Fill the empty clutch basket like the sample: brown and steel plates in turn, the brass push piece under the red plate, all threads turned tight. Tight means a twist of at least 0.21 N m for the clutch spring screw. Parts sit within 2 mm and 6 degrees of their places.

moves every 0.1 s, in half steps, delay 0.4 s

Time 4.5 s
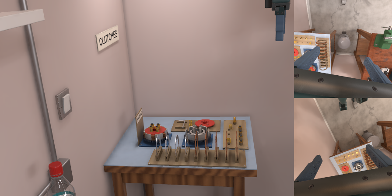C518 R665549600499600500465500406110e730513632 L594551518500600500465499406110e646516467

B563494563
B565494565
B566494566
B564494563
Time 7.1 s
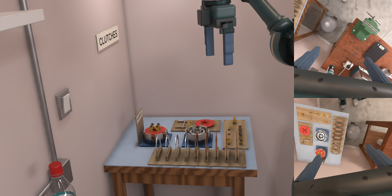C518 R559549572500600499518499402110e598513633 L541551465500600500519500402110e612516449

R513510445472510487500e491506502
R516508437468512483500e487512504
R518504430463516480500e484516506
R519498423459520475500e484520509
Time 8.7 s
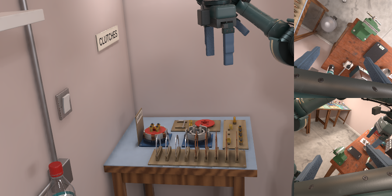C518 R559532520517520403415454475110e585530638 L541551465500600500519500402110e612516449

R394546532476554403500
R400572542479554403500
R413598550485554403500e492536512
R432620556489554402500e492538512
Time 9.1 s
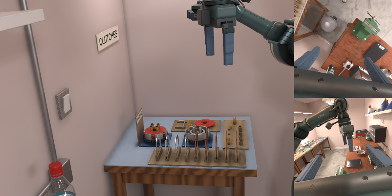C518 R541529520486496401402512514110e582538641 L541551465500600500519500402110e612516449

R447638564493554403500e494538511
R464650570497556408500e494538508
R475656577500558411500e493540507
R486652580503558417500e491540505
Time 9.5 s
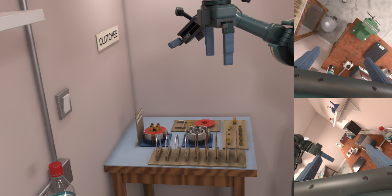C518 R521547529448508415449577539110e580546644 L541551465500600500518500402110e612516449

R496648585505558422500e491540502
R509642587508556428500e494546505
R521632586510554434500e496546504
R534616582513552440500e497542503
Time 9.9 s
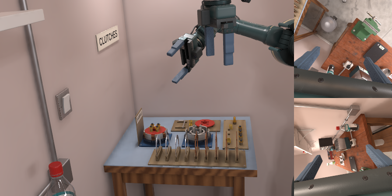C518 R513584547437554444537584539110e579555646 L541551465500600500518500402110e612516449

R543600577515548446500e497536500
R549586569515542451500e500534503
R551574562516538455500e500532500
R548560553516532461500e501526501
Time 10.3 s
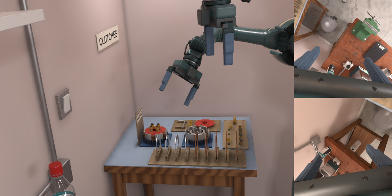C518 R517613566456585471585550517110e578565647 L541551465500600500519500402110e612516449

R545546543514526468500e503520503
R541534536511522474500e504516504
R534526529511518479500e503514503
R524518521508512485500e500512497
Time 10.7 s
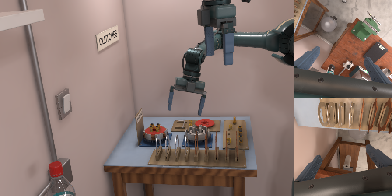C518 R527629578480597489598520495110e578572647 L541551465500600500519500402110e612516449

R514510512505506490500e500508500 Le500494497
R507506505
hold
hold
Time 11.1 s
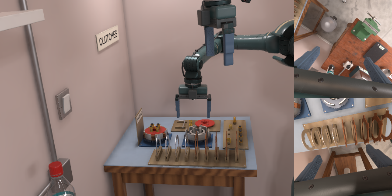C518 R536636586498600499598501480110e579575648 L541551465500600500518500402110e612516449

hold
R499518501500500500460
R496538501500502500460
R494554500500502500460
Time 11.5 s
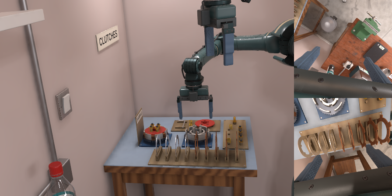C518 R536637587500600500598500479110e579575648 L541551465500600500519500402110e612516449

R494558500500500500460
R497548500500500500460
R499532501501500501460
R500516500500500500460
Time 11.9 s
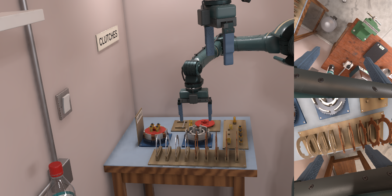C518 R536644587500600500598500478090e578578647 L541551465500600500519500402110e612516449

R500506500500500500460
R500500500499500501467
R500498500
R500498500500500500500
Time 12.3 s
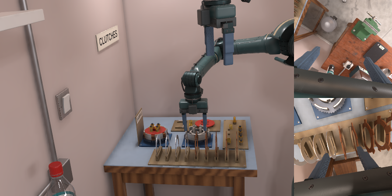C518 R535652587500600500598500478054e578581646 L541551465500600500519500402110e612516449

hold
R500502500
R500512500
R500524500
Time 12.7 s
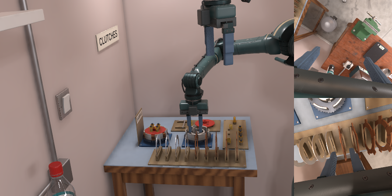C518 R535652587500600500598500478021e578581646 L541551465500600500519500402110e612516449

R501526501501500501500
R501522501
R500514500
R500508500500500500478
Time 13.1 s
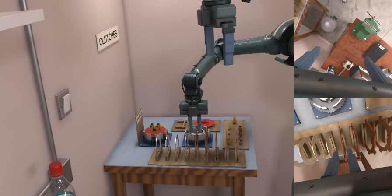C518 R535654587500600500598500478021e578582646 L541551465500600500519500402110e612516449

hold
hold
hold
hold
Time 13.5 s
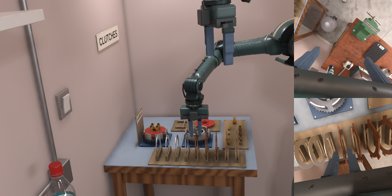C518 R535658587499600501598501478021e578584645 L541551465500600500519500402110e612516449

hold
R500496500
R500474500
R501452504500500503500
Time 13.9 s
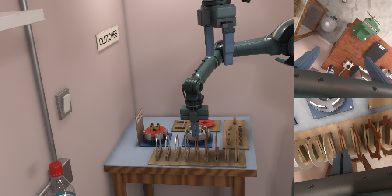C518 R535658587499600501598501478002e578584645 L541551465500600500519500402110e612516449

R513444523503500516500e528466537
R529448544508500533500
R538460560509500546500
R539472567510500553500
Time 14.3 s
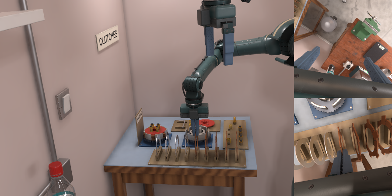C518 R536651588497600501598503479001e579582647 L541551465500600500519500402110e612516449

R535486568510500556500
R527496565512500554500
R518506559513500553500
R514514555512500554500
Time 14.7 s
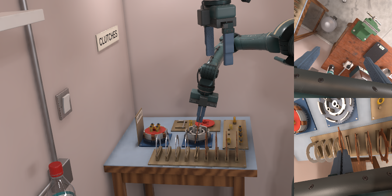C518 R544643601462592509590539480001e594576660 L541551465500600500518500402110e612516449

R510522550510500553500
R508528547510500550500
R505532544512500549500
R504536537510500550500
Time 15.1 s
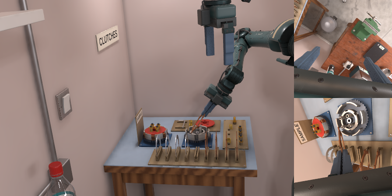C518 R549646614429569516567573485001e611576668 L541551465500600500519500402110e612516449

R506534527508498544500
R506526519505498533500
R502514511505500520500
hold
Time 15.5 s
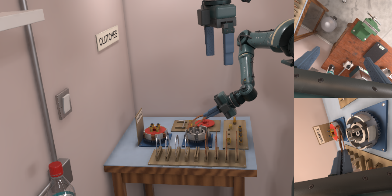C518 R550652623411542521541591491001e610581667 L541551465500600500519500402110e612516449

R500500500
hold
hold
R500516503501500504500e485514489
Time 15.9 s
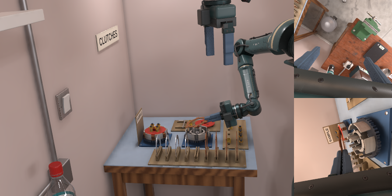C518 R551656626406526521525597495001e607588665 L541551465500600500519500402110e612516449

R500534503503502506500
R500534500501502504500
R501528501500500503500
R501522501
R500520500500500500510
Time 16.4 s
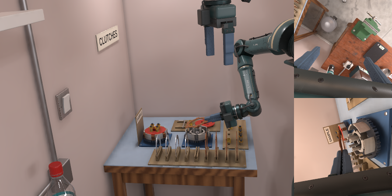C518 R551660626405523522523597495001e604591663 L541551465500600500519500402110e612516449

R500512500500500500507
R500504500
hold
R503500500500500497500
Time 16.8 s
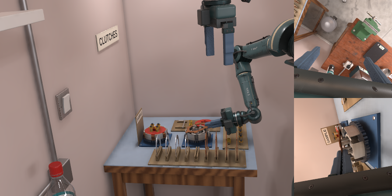C518 R551665626405522522521598495001e603595661 L541551465500600500519500402110e612516449

R513500499498500489500
R520498498495500477500
R516498497493498466500
R507500499492498456510
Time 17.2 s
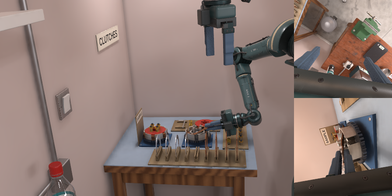C518 R551666626405522522522597495007e603595661 L541551465500600500519500402110e612516449

R500500500491500451500
R497500500490500453500
R499506499490500463500
R501514499494500476500
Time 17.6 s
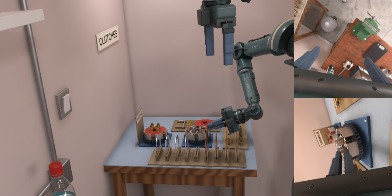C518 R554666626413546520545589491011e608586666 L541551465500600500519500402110e612516449

R501522501498500489500
R501526501
R503520500
R501512501
